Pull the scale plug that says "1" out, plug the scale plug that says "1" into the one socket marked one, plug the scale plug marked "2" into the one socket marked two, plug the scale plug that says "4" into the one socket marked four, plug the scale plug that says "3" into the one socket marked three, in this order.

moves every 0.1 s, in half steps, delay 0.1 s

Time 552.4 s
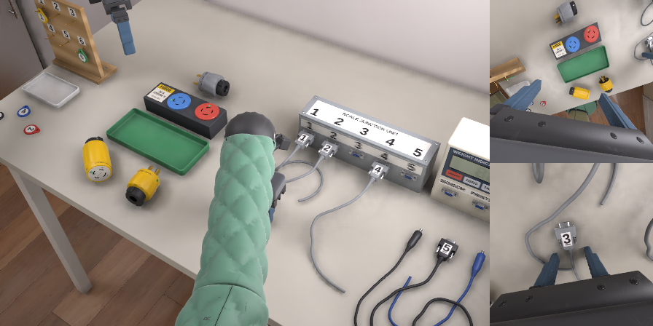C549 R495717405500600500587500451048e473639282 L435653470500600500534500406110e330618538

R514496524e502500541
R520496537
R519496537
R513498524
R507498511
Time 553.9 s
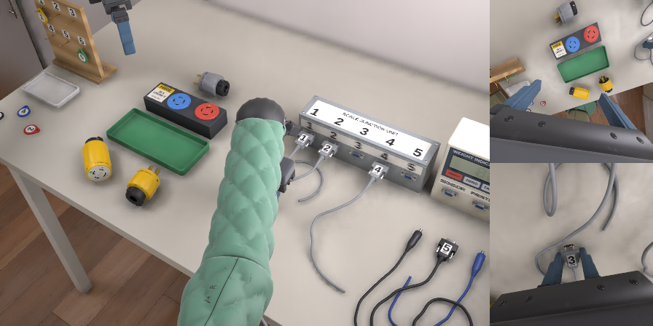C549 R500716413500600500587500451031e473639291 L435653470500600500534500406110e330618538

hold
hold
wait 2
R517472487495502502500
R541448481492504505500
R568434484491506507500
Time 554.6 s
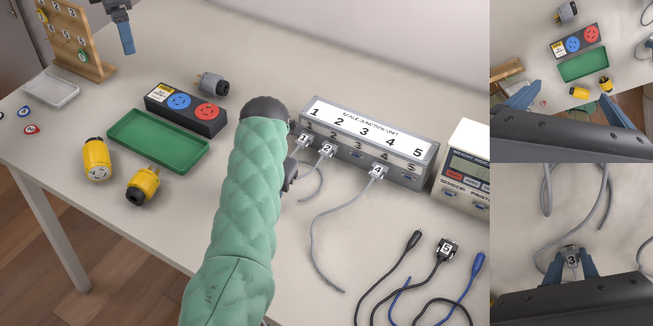C549 R502713412499600498587500450031e474638291 L435653470500600500534500406110e330618538

R582442496492506505500e503474555
R594454515495506502500e500476575
R600468530498506499500e496488592
R600478536501506498500e492494604
R593486536501506496500
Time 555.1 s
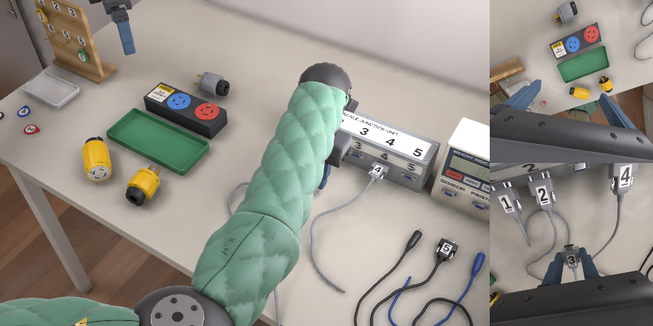C549 R526702415494600494584501446031e474631302 L435653470500600500534500406110e330618538

R572512535507504492500
R544538531512500490500
R528536527512500491500
R522518527507500494500
R513504522
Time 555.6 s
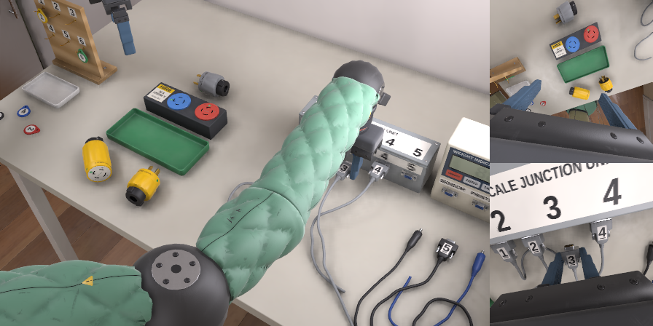C549 R541707424499600500583501444031e472634317 L435653470500600500534500406110e330618538

R505502515
R502498505
R504498501
hold
R497496501
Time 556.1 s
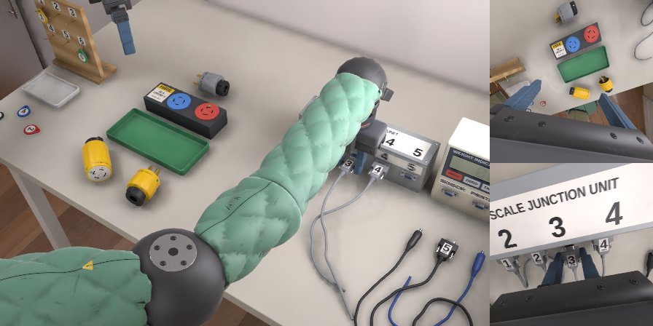C549 R543708427500600501583500444031e471634322 L435653470500600500534500406110e330618538

hold
R498496499
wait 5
R497496497
hold
hold
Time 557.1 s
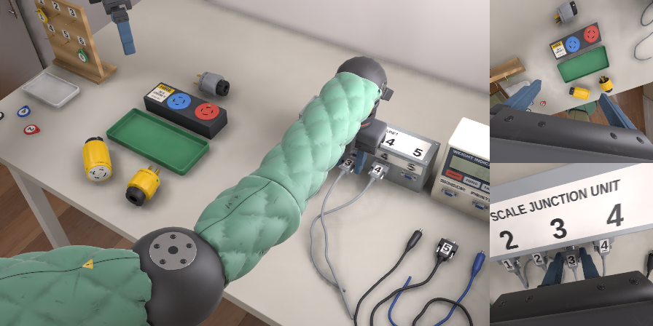C549 R543708428500600501583500444031e471634323 L435653470500600500534500406110e330618538

R497496497
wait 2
R500496500
R503496503
R502496505
R503498503
R502496501
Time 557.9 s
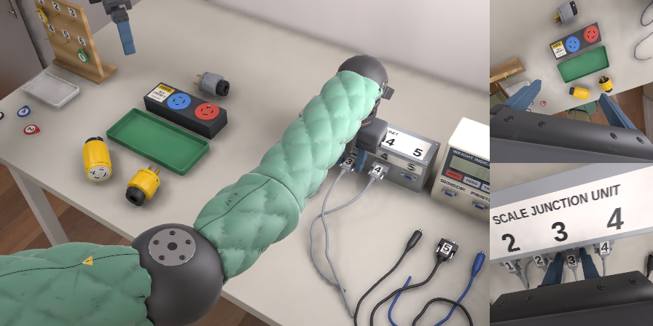C549 R544708429500600501583500444031e470634325 L435653470500600500534500406110e330618538

R502496501
R501496503
R503496503
R505496504
R504496506
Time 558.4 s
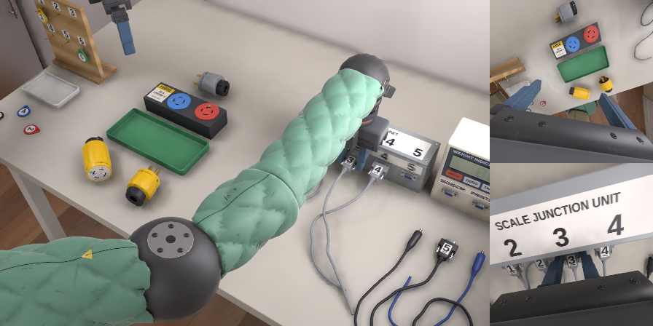C549 R544708430500600501583501444031e470635327 L434653470500600500534500406110e330618538

hold
hold
hold
R506496507
R507496509
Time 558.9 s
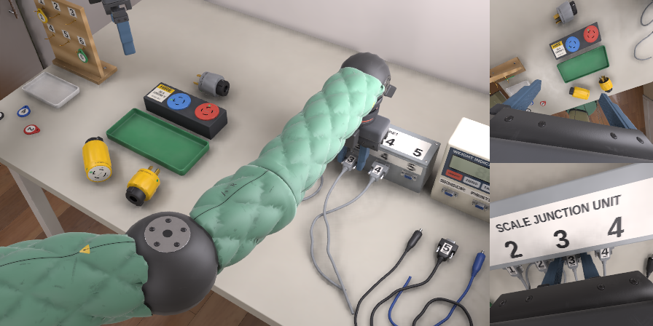C549 R545708430499600500583501444031e469635329 L435653470500600500534500406110e330618538

R507496509
R509496512
R509496512
hold
hold
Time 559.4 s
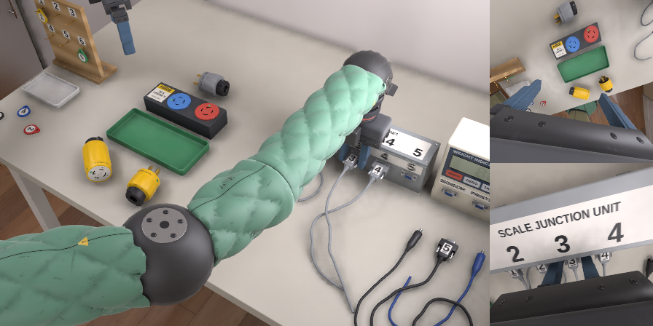C549 R545708431499600499583501444031e468635332 L435653470500600500534500406110e330618538

R504496506
R502496501
R499496497
R496496494
R494496493
hold
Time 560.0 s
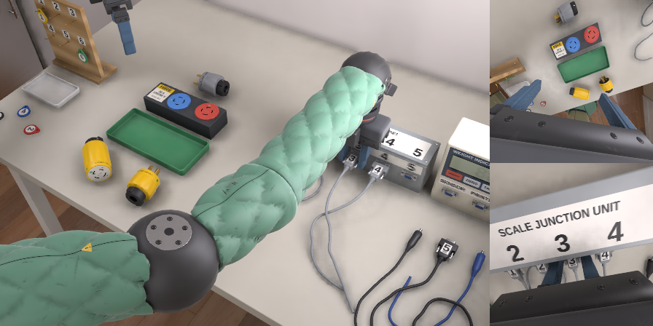C549 R545708431500600501583500444031e469635329 L435653470500600500534500406110e330618538

hold
L497494497
Re490502533
hold
hold
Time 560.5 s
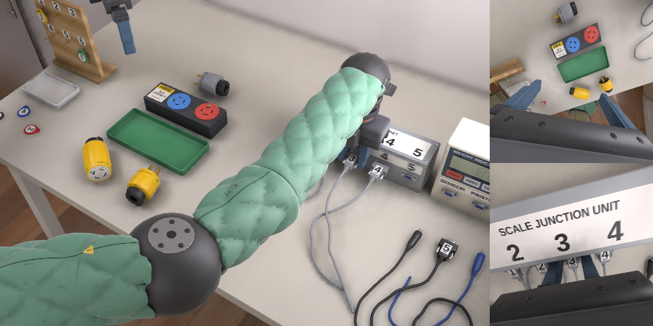C549 R545708431501600501583500444031e470634328 L435653470500600500534500406110e330618538

R494496493499500502518
hold
hold
hold
R498492495 L499498497
R491474488
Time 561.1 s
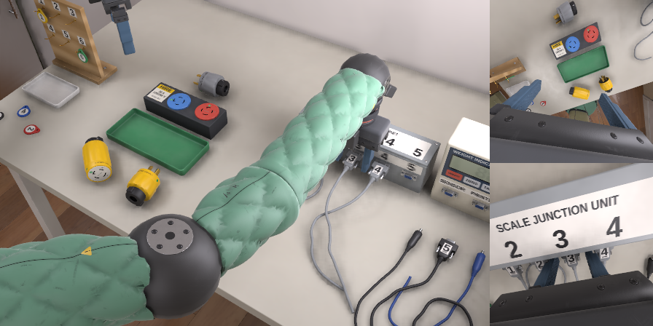C549 R545708430500600501583501444049e470634327 L434653470500600500534500406110e330618538

R483454477
R476436461 L499496496
R470434453
R469440450
R471450457e506482460
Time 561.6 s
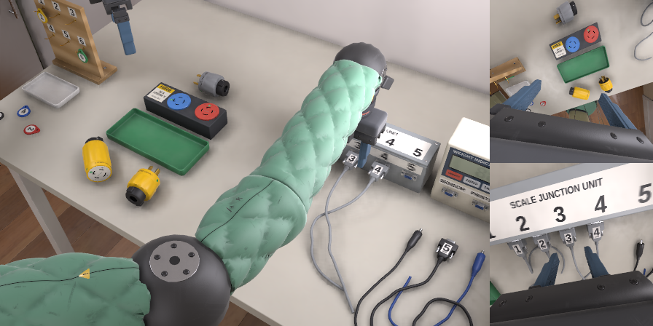C549 R540697424500600501583500444049e473629315 L435653470500600500534500406110e330618538

R476460466 L498498499
R482470474
R487482484
R493488489
hold
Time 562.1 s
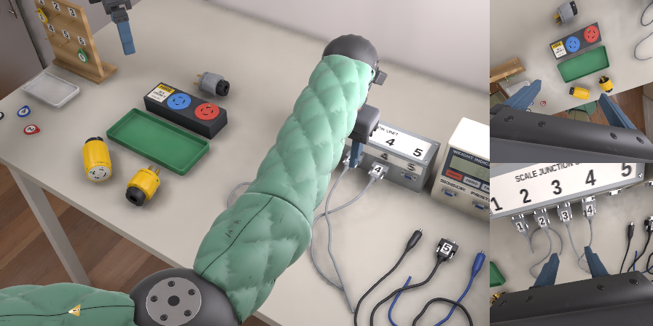C549 R535688416500600501583500444049e475624303 L434653470500600500534500406110e330619538

L499496497
hold
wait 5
R498496499
hold
hold
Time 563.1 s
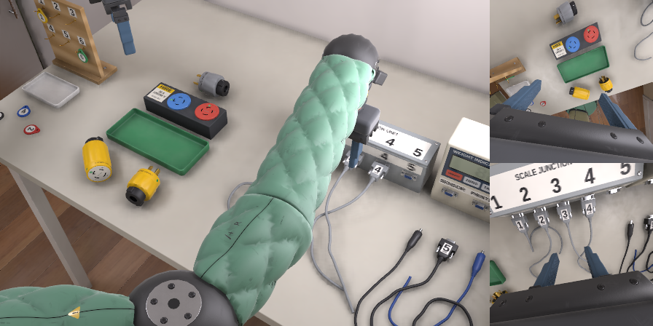C549 R535688416500600501583501444049e475624303 L435653470500600500534500406110e330619538

R499498497
hold
hold
hold
hold
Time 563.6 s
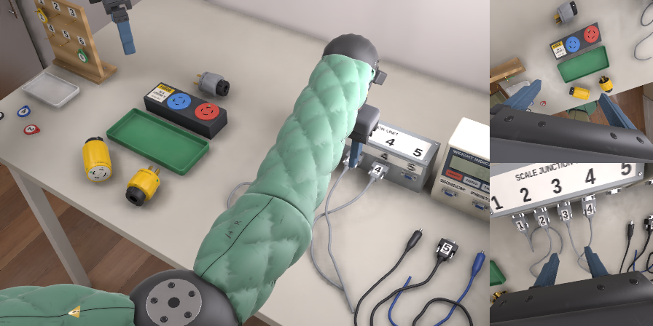C549 R535688416500600501583501444049e475624303 L435653470500600500534500406110e330619538

hold
hold
hold
hold
hold
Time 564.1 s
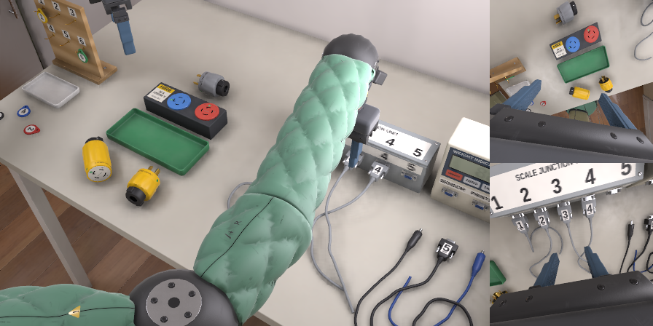C549 R535688416500600501583501444049e475624303 L435653470500600500534500406110e330619538

done
